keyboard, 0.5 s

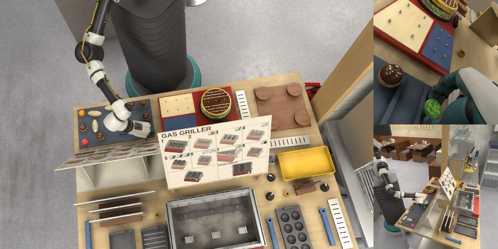R -236 1517 563, 0 100 -1, 100 0 4, 24, tips 15 27 124, 24 65 125, 6 66 125, -10 40 63, -21 39 56. Base. Camera 1538, -2 93 37, 100 2 0

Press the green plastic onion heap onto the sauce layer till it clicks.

> r48 x15 thumb 0 -5 1 index 0 1 1 middle 0 0 1 ring 0 0 -4 little 0 0 -3
